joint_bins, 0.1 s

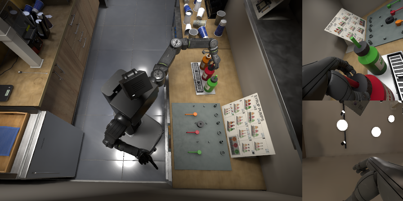R joints -20 14 -2 138 28 50 -29, 353 -243 372, 80 -18 57, -57 3 82, 81, tips 13 -10 103, 18 89 104, 3 90 105, -11 90 102, -24 88 86. L joints 90 105 -95 65 125 -69 -66, 309 682 181, -1 0 -100, -95 32 1, 48, tips 23 -9 104, 20 -69 106, 5 -70 105, -9 -35 47, -18 -35 43. Torso joints 772. Base. Camera 381 -273 1275, -25 33 -91, 81 58 -1

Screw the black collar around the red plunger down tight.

128 128 128 128 128 128 128 255 128 128 128 128 128 128 128 128 128 128 128 128 128 128 128 124 132 137 137 118 132 149 169 127 130 128 128 125 128 128 125 128 128 128 129 128 128 128 128 128 128 128
